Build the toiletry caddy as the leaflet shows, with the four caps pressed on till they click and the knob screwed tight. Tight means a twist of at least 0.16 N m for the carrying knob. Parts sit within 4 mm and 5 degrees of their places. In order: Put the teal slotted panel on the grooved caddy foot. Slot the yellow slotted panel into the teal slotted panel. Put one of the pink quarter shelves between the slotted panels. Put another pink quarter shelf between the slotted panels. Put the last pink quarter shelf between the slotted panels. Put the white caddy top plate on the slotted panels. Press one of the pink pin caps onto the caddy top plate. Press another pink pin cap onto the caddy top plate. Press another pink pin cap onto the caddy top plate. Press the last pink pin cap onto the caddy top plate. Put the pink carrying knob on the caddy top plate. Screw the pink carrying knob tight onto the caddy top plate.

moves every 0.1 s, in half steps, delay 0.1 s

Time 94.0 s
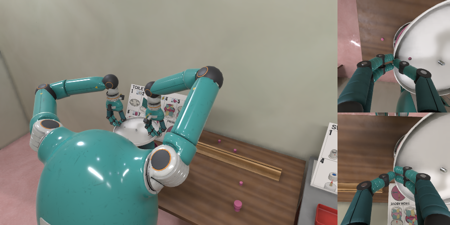C533 R476686492500600499409500542000t500495641i512508645m488510645e529596450 L427688515500600499590500457000t500507642i512493644m488494644e353638507

R500518500 L501518502
R501516497 L502514499
R501516497 L500514500
R500514500 L500514500
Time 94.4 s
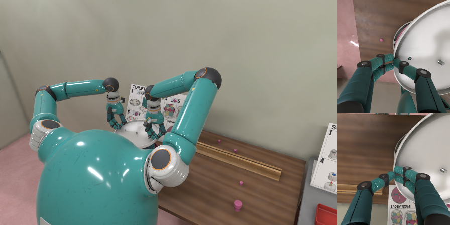C533 R476690492500600499409501543000t500495641i512508645m488509645e528598451 L427692515500600498590499456000t500507642i512493644m488494644e352640507

R500514500e495502504 L500514500
hold
L500502500
hold
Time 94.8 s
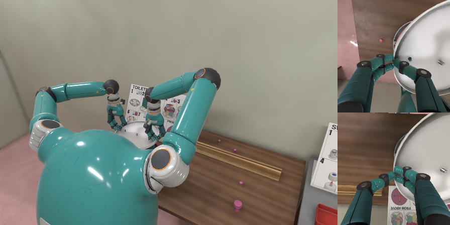C533 R476692492500600499409501542000t500495641i512508645m488509645e528599452 L427694515500600499590499456000t500507642i512493644m488494644e352641507

R500502500
Rt500514493i500485493m500485493 Lt500484491i500512494m500511494
Rt500505498i500495498m500495498 Lt500494497i500504498m500504498
Rt500499500i500501500m500501500 Lt500501500i500499500m500499500
Rt500498500i500502500m500502500 Lt500502500i500498500m500498500
Rt500498500i500502500m500503500 Lt500502500i500498500m500498500
Rm500502500
Rt500499500i500501500 Lm500499500
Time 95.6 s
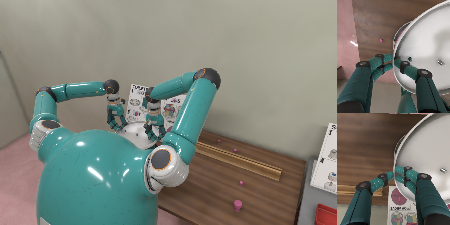C533 R476693492500600499409501542002t500492642i512511645m488512645e528599452 L427694515500600498590499456001t500509642i512490644m488491644e352641507

Lt500502500
R500496500t500497500i500505500m500503500 L500496500t500505501i500496501m500496501
R500474500t500489502i500512501m500509501 L498472501502500499500t500514502i500490501m500489501
R510450498504500500500t500488503m500509501 L492444507508500499500t500513503i500489502m500489502
R549454488518500502500t500489503m500507501e547462443 L471426530520500497500m500491501
